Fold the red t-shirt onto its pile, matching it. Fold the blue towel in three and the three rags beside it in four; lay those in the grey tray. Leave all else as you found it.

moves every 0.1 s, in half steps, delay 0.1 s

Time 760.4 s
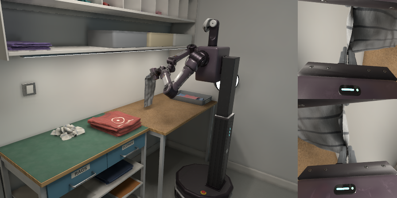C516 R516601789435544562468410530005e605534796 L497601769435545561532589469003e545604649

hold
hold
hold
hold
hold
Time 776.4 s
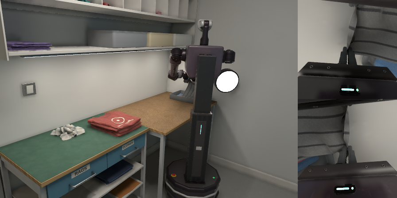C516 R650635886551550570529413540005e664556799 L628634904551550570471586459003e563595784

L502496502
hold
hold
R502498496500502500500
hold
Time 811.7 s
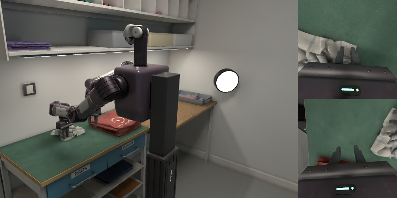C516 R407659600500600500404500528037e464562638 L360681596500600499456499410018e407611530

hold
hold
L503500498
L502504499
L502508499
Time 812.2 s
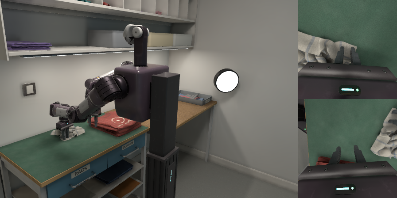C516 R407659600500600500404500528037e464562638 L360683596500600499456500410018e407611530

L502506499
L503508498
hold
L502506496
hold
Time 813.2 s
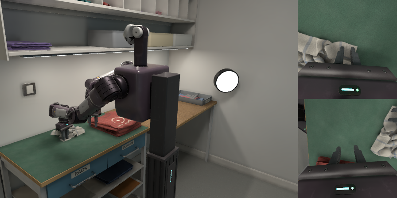C516 R407659600500600500404500528037e464562638 L360683594500600500456500410018e407612529

L509506453498496501500
L509504448498496501500
L508504447499494498500
L508506447
L508506447497496499500
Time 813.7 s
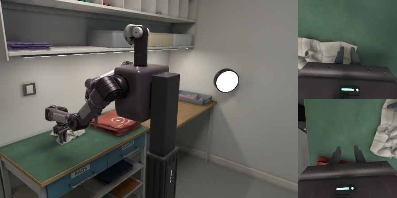C516 R407659600500600500404500528037e464562638 L361683582500600500461500408018e409618522

L508506451497496499500
L507506457499496498500
L507506464
L509506470497500499500
L508504480
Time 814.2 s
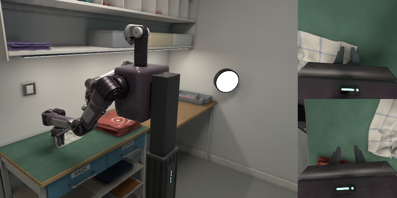C516 R407659600500600500404500528037e464562638 L361683573500600501464501407018e415624520

hold
L506504491
hold
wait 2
L505506489
L502506484499500498500
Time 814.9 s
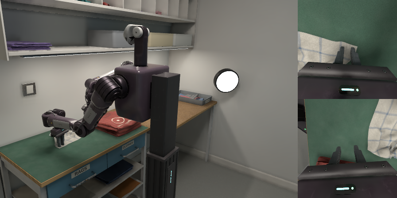C516 R407659600500600500404500528037e464562638 L361683571500600500464500407018e418625520

L499504477499498498500
L497504466
L492504460498498501500
L489504452498496501500
L489504447497494499500
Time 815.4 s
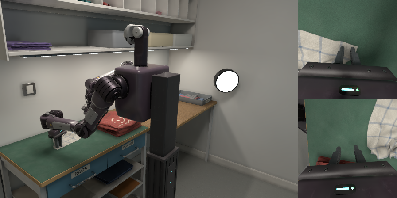C516 R407659600500600500404500528037e464562638 L360683566500600500465500406018e420627520

L489504447
L487504448499496498500
L486504447500494500500
L488504446498494501500
L488504446
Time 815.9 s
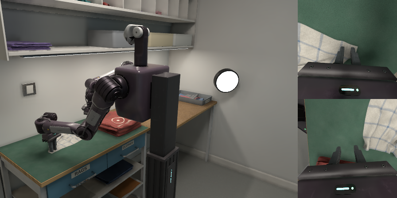C516 R407659600500600500404500528037e464562638 L355683554501600500470501405018e422629518

L486504447497496499500
L486504447497494499500
L487504448
L489504452500496500500
L492504455
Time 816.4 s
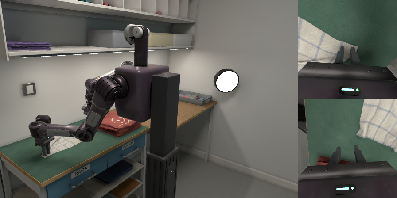C516 R407659600500600500404500528037e464562638 L350683541501600500474500404018e422630515

L493502461498496501500
L493502468
L497502478
L500502486499498498500
hold
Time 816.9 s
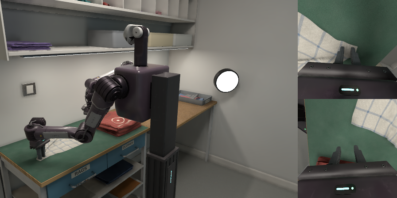C516 R407659600500600500404500528037e464562638 L348683533500600500476500403018e421630513

hold
hold
R496504493500504500500 L504490495e506502501
R492508488500508500500 L504476495e512502514
R490510485500510500500 L504470499498494501500e511500517
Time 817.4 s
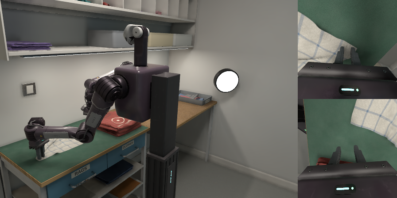C516 R406659599500600500405500530037e464562638 L348682532501600500477500403018e422630514

R491510487500510500500 L504474499498488501503e508500512
R492508488500508500500 L504482499500482500500e507504500
R492506488501508502500 L504488499501476502505e508506490
R492508488501508502500 L504492499501474502500e507506486
R493508490500508500503 L503492498500474500503e506508487
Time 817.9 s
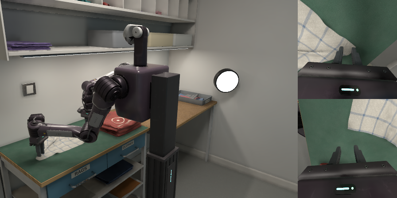C516 R403662596500600500408500538037e460565634 L348677532500600500493500400023e426631516

R493508490500508500500 L502492499498474501500
R493506490498508501500 L503492501498474501500
R493506490498508501500 L503492501500474500500
R493508490500506500500 L504492499500474500504
R492508488500506500500 L504492499501476502500
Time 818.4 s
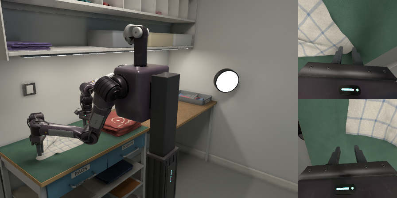C516 R400664593500600500411500545040e458567631 L348676532501600499518499402030e428633515

R495508489500508500500 L504492499501476502500
R495506489500508500500 L504492499500474500500
R493506490500508500500 L504492499500474500505
R492506491500508500500 L503492501500474500500
R492508488501508502503 L503492501498474501500
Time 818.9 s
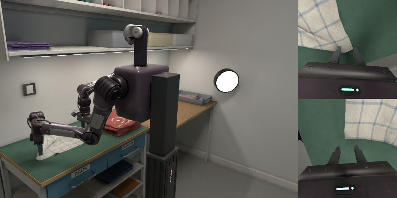C516 R398667590501600500414501552040e455569627 L348674532500600500542500409035e430633515

R495508489501508502500 L503492498498474501500
R493506490498508501500 L503492498500474500504
R493506490498508501500 L504490499500476500500
R493508490500508500500 L503492501501476502500
R493508490500506500500 L503492501501474502500
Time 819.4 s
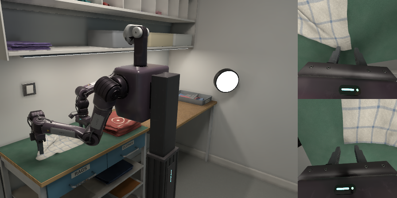C516 R395669587500600500419500558040e453572624 L348672531500600499563499422039e430634514

R493506490500506500500 L503492498500474500504
R494504492500506500500 L503492498500478500500
R497504492500506500500 L503494501498482501500
R498504494 L503494501498486501500
R499502498501502502500 L503496501500492500500
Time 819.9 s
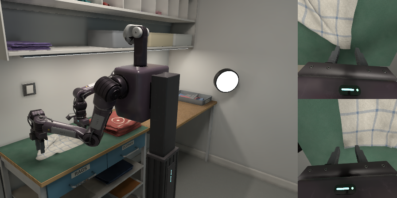C516 R393671584501600500422501563043e452574619 L348671531500600499578500437043e431634513

R502500499 L503498501500496500500
hold
hold
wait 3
L502498503
hold
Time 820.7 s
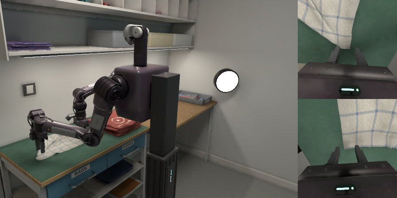C516 R392671584500600500422500563043e451574619 L348671531500600499579500439043e431635513

hold
hold
R503504501 L502502499
R504510502 L502510499501500502500
R504516502 L503518501501502502500
R504520502501502502497 L503522501501502502497
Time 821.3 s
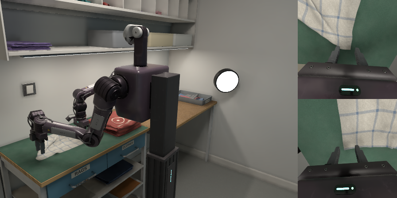C516 R393673584500600500422500563043e451575619 L348673531499600500579500439043e431635512

R505524504501500502497 L501526502501502502500
R505528504501500502500 L501528502
R504526502 L501526502
R503520501 L503520501
R503514501 L502514499
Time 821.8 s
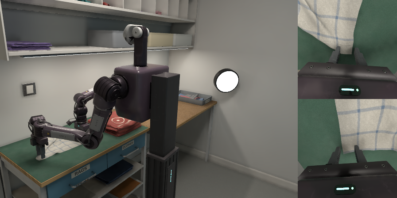C516 R393680585499600501423499563040e451579618 L348680532499600500579501438040e432636508

R504510502 L503508501
L503502501
R503500501 L503500501
hold
hold
L503498501
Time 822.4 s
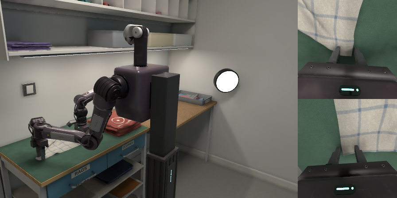C516 R393682585499600501423499564040e451580617 L348682531499600500579501438040e431636507

R503504501 L503504501
R503508501 L503510501
R503508501 L503510501
R503508501 L503510501
hold
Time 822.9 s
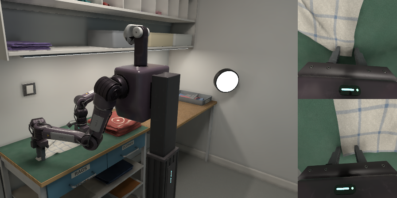C516 R393683585499600501423498564040e451581616 L348683532498600500579502438040e431636506

R503508501
hold
R503510501499500498497 L503510501499500498496
R501508502
R499508503499500498493 L501508502499500498492
R498508504 L499508503
R499508506498500501492 L498508504
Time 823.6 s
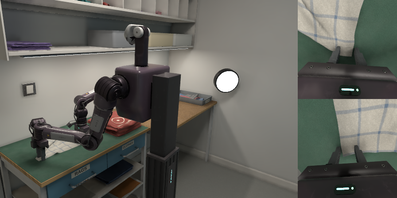C516 R393683585499600502423498564039e451581616 L348684532497600500579502438040e431636505

R501508502498500501496 L501508502501502497496
R499508503500500500493 L499508503502500499492
R501508502 L499508503500500500500
R503508501500498500496 L501508502500500500497
R501508502 L499510503
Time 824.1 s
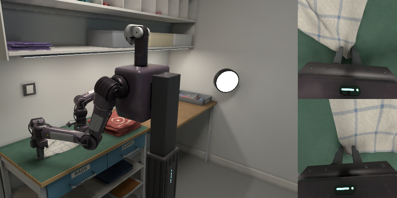C516 R391683586498600502423497564024e451581616 L347683533497600501578503438023e430636505

R501508502500500500496 L499510503500500500496
R499508503501500502500 L499510503501500502500
R501508502501500502496 L501510502501500502497
R499508503 L498510504503500501500
R501508502501500502497 L499510503503500501497
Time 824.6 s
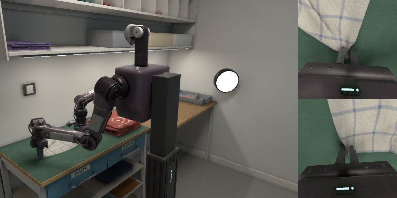C516 R390683587496600503423494563012e451581616 L346683533495600502578505438012e430636505

R499508503 L498510504
R499508503501500502497 L499510503501500502497
R498508504 L498510504502500503500
R499508503501500502497 L499510503
R498508504 L498510504
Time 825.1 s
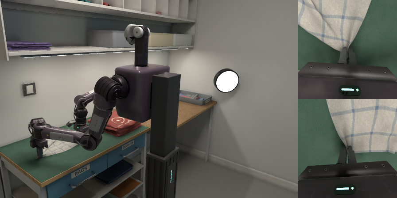C516 R390683588494600505423492563005e451581616 L345683534493600504578508438004e430636504

R497508507 L496510505500500500497
hold
hold
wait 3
R501504504 L501506502
R501502504 L501504502
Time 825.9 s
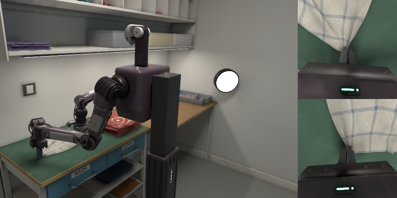C516 R389683588493600505423492563003e451581616 L344683534493600504578508438003e430636504

R499498503 L501500502
R501492502 L501494502
R504486499 L503488501
R504482499 L504482499
R506480501 L504480499
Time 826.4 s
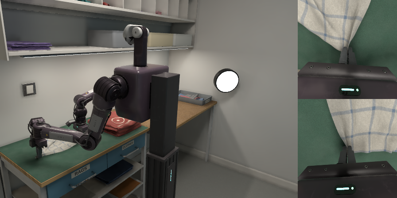C516 R389682588494600505423492563002e451580617 L344683535493600504578508438002e430636505

R507480500 L504480499
R506480498 L504478499
R503478498 L504476499
R504476499 L506476498
R507476500 L506474498
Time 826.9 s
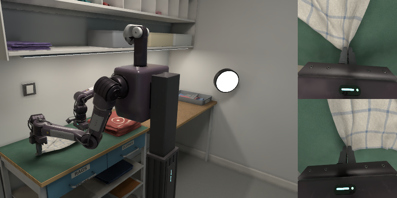C516 R389677588493600505423491563002e452577619 L344677534493600505578508438002e431635508

R507474500 L506472498
R506474498 L506474498
R504484499 L504484499
L502494499
R502498499
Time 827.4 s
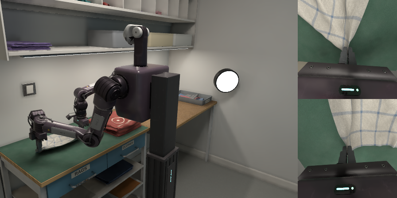C516 R390671588493600505423491563002e452574621 L345671534493600505578508438002e431635512

hold
hold
hold
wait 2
Re502518499
Re506536501
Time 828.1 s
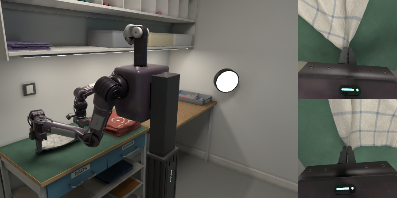C516 R390670587493600505423492563002e452574621 L345671534493600505578508438002e431635512

Re511548502
Re512550499
Re508544494
Re509542492
Re508538490
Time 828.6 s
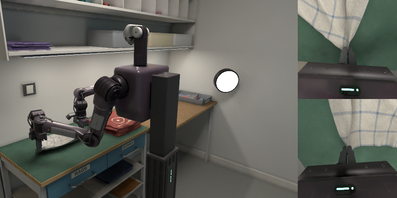C516 R390671588494600505423492563002e455585622 L345671534493600504578508438002e431635512

hold
hold
hold
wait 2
R503496501 L503494501
R503486501e499492496 L503484501e494486499
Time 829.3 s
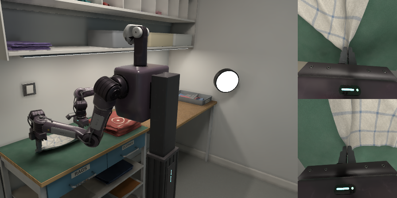C516 R390671588494600505423492563002e456590621 L345671534493600505578508438002e431635512

R503474501e499478496 L503472501e494472499
R506464501e499464496 L503462501e494462499
R506454501e498458497 L504454499e496458501
R503446501e498454497 L503446501e495456503
R503452501e497456495 L503452501e494456502
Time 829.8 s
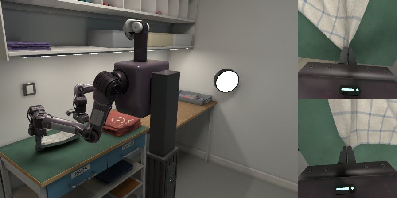C516 R390663588493600505423492563002e456583621 L345663534493600505578508438002e431627512

R504460499e497460495 L503458501e494458499
R504460499e498460497 L503460501e494460499
R503460501e498462497 L503460501e495460496
R503460501e498460497 L504460502e495460496
R504460499e498460497 L504458499e494458499
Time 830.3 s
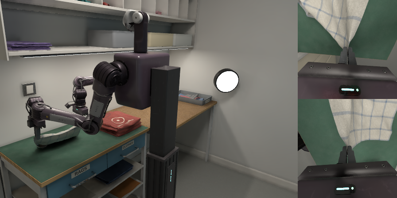C516 R390651588493600505423492563002e456572621 L345651534493600505578508438002e431616513

R503458501e498460497 L504458499e494458499
R504458502e498460497 L503458501e493458497
R504460502e497460495 L503460501e493458497
R503460501e497460495 L503458501e493458497
R504458499e497458495 L503456501e493458497
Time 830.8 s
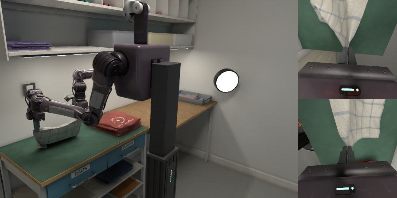C516 R390640588494600505423492563002e456561621 L345640534493600504578508438002e431605513

R504458499e498458497 L503458501e495458496
R503460501e497460495 L503460501e495458496
R503470501e498464494 L504468499e494460492
R504480499e498474494 L504480499e494470492
Le494488494
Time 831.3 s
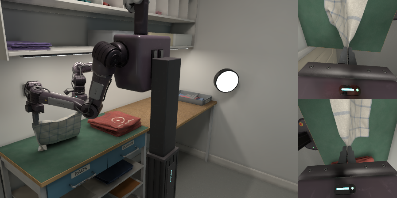C516 R390629588493600505423492563002e456550621 L345630534493600504578508438002e431594512

hold
hold
hold
hold
hold
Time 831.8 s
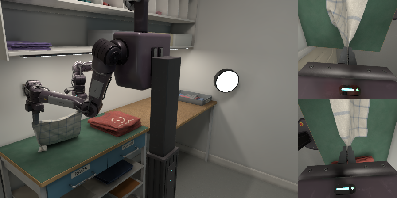C516 R390629587493600505423492563002e457549621 L345629534493600504578508438002e431593512

hold
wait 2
Le499502488
Le503506479
Le503506476
Le502504477
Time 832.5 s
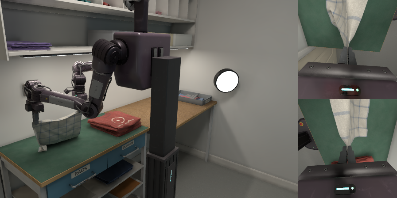C516 R390629587493600505423492563002e457549621 L345629534493600505578508438002e433594510

Le498504479
Le496502479
Le492500481
Le489500483
Le487498484
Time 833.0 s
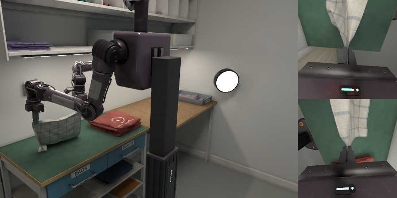C516 R390629587493600505423492563002e457549621 L345629534493600505578508438002e434595504

Le484496487
Le482496488
L503498501500500500500e479494490
Le477492491
Le476492492
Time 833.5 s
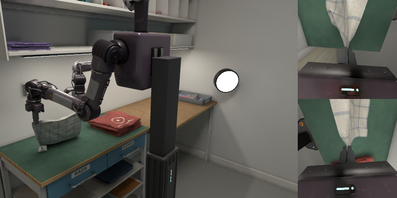C516 R390629587493600505423492563002e457549621 L345629534493600505578509438002e431595500

Le474490493
Le472488495
Le471488496
Le469486497
Le466484496
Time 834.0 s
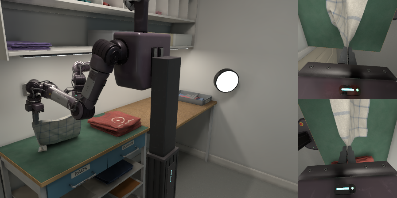C516 R390629587493600505423492563002e457549621 L345629534493600505578509438002e425592496

Le464482497
Le463480496
Le465480495
R505494504502500503500 L507492503502500503500
R508488504504500507500e503490512 L509486503506500506500
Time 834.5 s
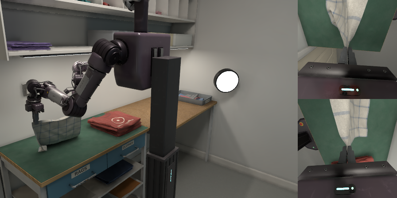C516 R390629587493600506423491563002e457549621 L345629534492600505578509438002e416588493

R512482507508500512500e503480519 L513480506508500509500
R513476508512500514500e504472524 L516476506510500515500e533518507
R514472510513498516500e504466524 L517472508512498518500e547526512
R514470510514498517500e504464524 L518468509514498517500e551524519
R515468512515498519500e503460522 L517466511515500519500e553522525
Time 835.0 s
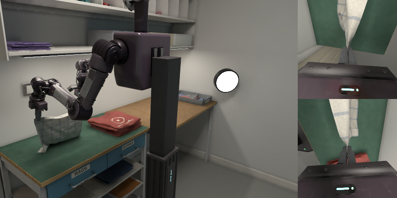C516 R392623590481597515424476561002e458543627 L348623536481597515576524440002e423592491

R514468510515498519500e501458516 L517468511513500520500e557522534
R512470511515500519500e499458513 L518468509513498520500e563518544
R514468510513500520500e498456508 L518466509515498519500e566514555
R514470510514498517500e497460507 L517470511514500517500
R513476508512498514500e497470499 L514474507510500515500
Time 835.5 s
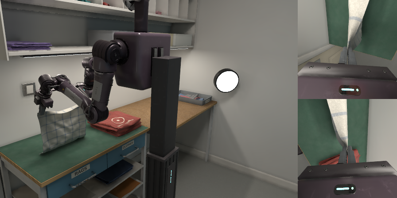C516 R395615592464589528430454555002e459532631 L352615538464589528571546446002e441597500

R509482506507500510500e497474499 L511482505507498510500
R505488504504500507500e496480498 L507488503504498507500e534498540
R503494501505500504500e498490497 L506492501503500505500e527494533
Re499496498
R504498499500500500500
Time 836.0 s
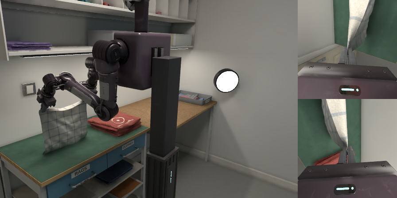C516 R396611594457584533433446552002e458525631 L354611539457584532567554449002e451597510

hold
hold
hold
hold
hold
hold
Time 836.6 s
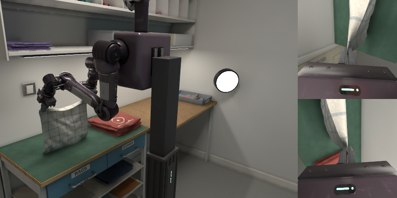C516 R396611594457584533433446552002e458525631 L354612539457584532567554449002e451597510

hold
hold
R493496483502500503500e484490480 L494494487494492506500
R482492466504500507500e472474454 L488492475488484511500e499506469
R476490461506500508500e469468446 L487490470489482512500e500508457
R477488462506500508500e474470447 L486488471490484514500e495506457
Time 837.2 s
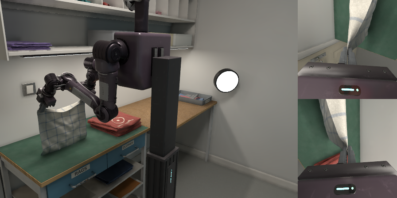C516 R393611589455582534435443551002e455522626 L352611536451584524568554451002e451598506

R479486468504500507500e478470450 L486486476491484516500e494502458
R479484473504498507500e482472452 L488484482491486516500e492500462
R481484479504498507500e486484461 L489482488492488517500e494500470
R484484484504500507500 L491482489495490518500e501498473
R486482486506500508500 L490480492498492518500e511500491
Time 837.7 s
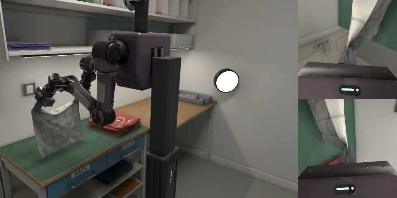C516 R387607581450578538438437548002e449515613 L347607530437577510566560455002e450599494

R487480487506500508500 L491480494498492518500e520500508
R489480491504500507500 L493480497499494520500e527500515
R491482497504500507500 L496480501501498519500e533500517
R492482503507500507500 L496482505502500518500e533500514
R496482508507500507500 L497480507504500517500e534498511
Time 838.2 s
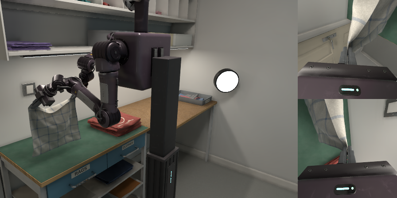C516 R383602579445573541443431544002e447514607 L344603529424565506557570458002e456599494

R499484510504498507500 L498482508506502516500
R502484513504498507500 L501484512507506514500
R505486518504500507500 L504486517509508513500
R509488521506500508500 L507486517511510512500
R511490524506500508500 L511488519511510509500
